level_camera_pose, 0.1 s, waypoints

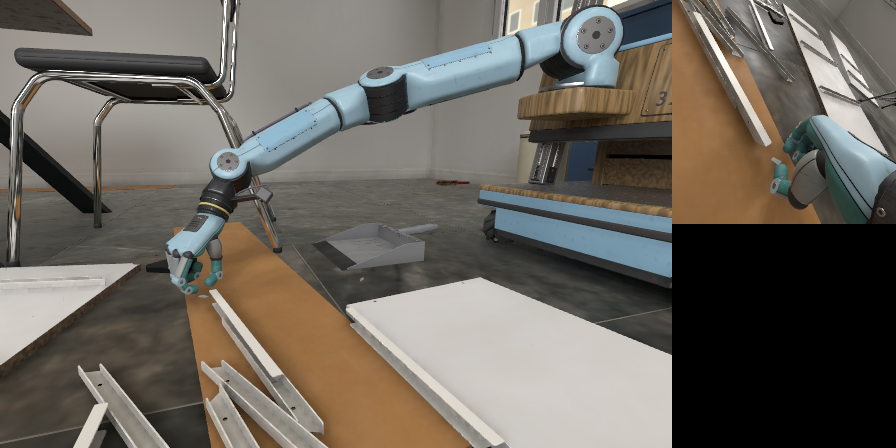R -243 247 587, 0 100 0, -43 0 -90, 9, tips 18 30 107, 18 64 108, 6 43 74, -10 40 66, -21 39 60. Camera 262, 0 21 98, 100 0 0
R439562397500600500457500410009t500500500i500500500m500500500r500500500l500500500

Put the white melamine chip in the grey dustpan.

R439567397r500500499l500500499
